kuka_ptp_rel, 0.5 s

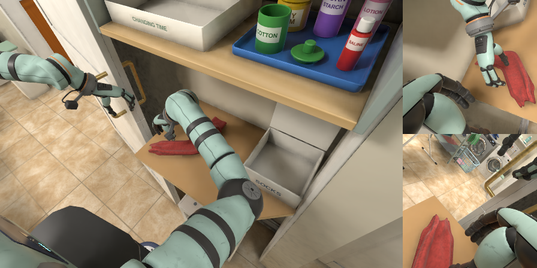R joints 61 29 -51 84 99 -77 -6, 490 13 935, 0 0 -100, 13 99 0, 46, tips 12 10 104, 18 69 105, 3 68 105. L joints 85 72 -81 121 85 -54 51, 464 139 1034, 1 0 -100, -76 65 -1, 42, tips 12 -12 105, 17 -67 105, 3 -67 105. Torso joints 293. Base. Camera 153 -346 1511, 53 33 -78, 44 -89 -9

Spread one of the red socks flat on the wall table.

R: PTP_REL {A1 2.58, A2 -8.19, A3 -1.63, A4 -8.10, A5 12.68, A6 -9.67, A7 -20.15}
R: GRIP(46.4)
L: PTP_REL {A1 -0.03, A2 0.14, A3 0.07, A4 -0.05, A5 0.33, A6 0.20, A7 -0.76}
